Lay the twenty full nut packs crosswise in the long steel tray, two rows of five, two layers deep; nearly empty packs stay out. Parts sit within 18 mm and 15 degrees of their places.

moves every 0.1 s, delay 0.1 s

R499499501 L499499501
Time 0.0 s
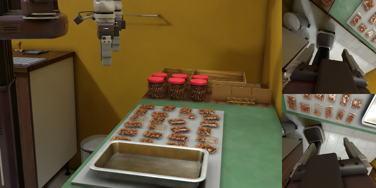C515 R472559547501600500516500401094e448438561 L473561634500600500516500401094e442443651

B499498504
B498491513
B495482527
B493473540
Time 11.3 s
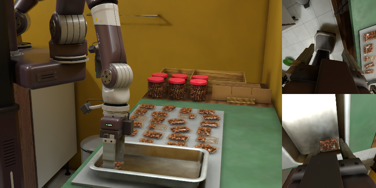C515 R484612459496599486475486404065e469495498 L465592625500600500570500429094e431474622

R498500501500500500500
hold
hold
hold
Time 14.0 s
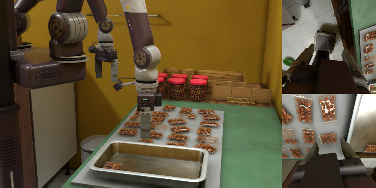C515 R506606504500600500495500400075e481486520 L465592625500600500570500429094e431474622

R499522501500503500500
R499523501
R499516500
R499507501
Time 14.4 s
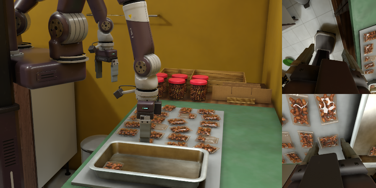C515 R506613504499600500492500400075e485491518 L465592625500600500570500429094e431474622

hold
hold
R499499500500500499482
hold
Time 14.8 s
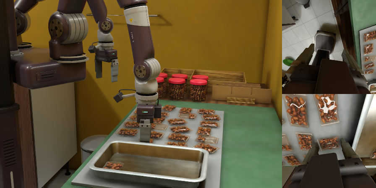C515 R506615504500600500492500400075e485493518 L465592625500600500570500429094e431474622

hold
hold
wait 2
R499490500
R499479499
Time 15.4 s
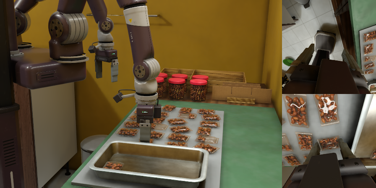C515 R506615504500600500492500400065e485492518 L465592625500600500570500429094e431474622

R498471495
R496469489500501500500
R493473473500503501500
R490481456500505501500
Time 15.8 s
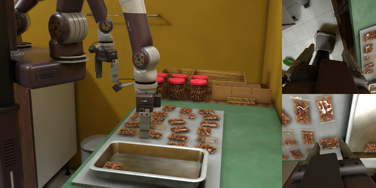C515 R505605502501600500491500400065e480485519 L465592625500600500570500429094e431474622

R488490444500506501500
R486498438498507501500
R485503438495506501500
R485506441492506502500
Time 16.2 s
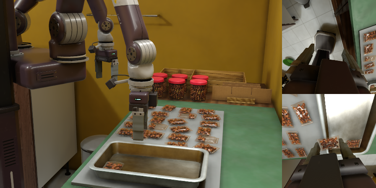C515 R501600480500600500483500401065e475485509 L465592625500600500570500429094e431474622

R487506451490505502500
R491505462491504502500
R495503477493502501500
R497502488
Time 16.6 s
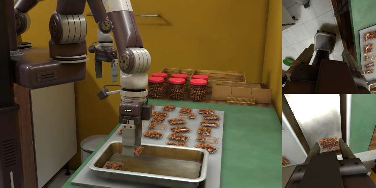C515 R496602459497599490476489403065e473491500 L465592625500600500570500429094e431474622

R498500496
hold
R499499500500501500500
hold
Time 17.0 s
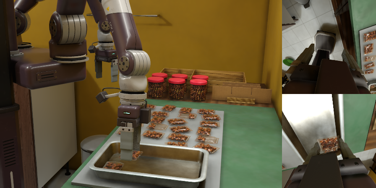C515 R495603456497599486476486404065e473492499 L465592625500600500570500429094e431474622

hold
hold
R499507501
R499515502
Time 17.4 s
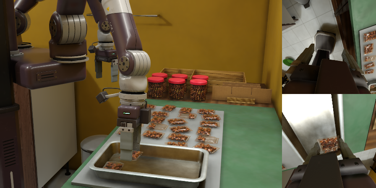C515 R495603456497599487475486404065e473492499 L465592625500600500570500429094e431474622

R499519502
R498518501
R497513501
R497507501499500500510
